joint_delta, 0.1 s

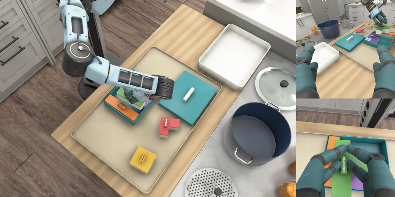R joints 102 67 -123 85 -63 108 117, 331 -399 138, -68 15 -72, 21 98 1, 0, tips 19 -5 130, 19 8 131, -19 8 131, -19 -16 131. L joints -14 30 7 142 -100 61 -135, 395 98 250, 46 -85 -27, -89 -44 -15, 112, tips 19 66 131, 19 -66 131, -19 -66 131, -19 66 131. Torso joints 707. Base. Camera 556 -869 1065, -13 44 -89, 95 32 2

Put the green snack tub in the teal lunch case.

R485512498477512482516500t500502499i500497498m500493497r500506498 L500500500499500500500500 B500500500
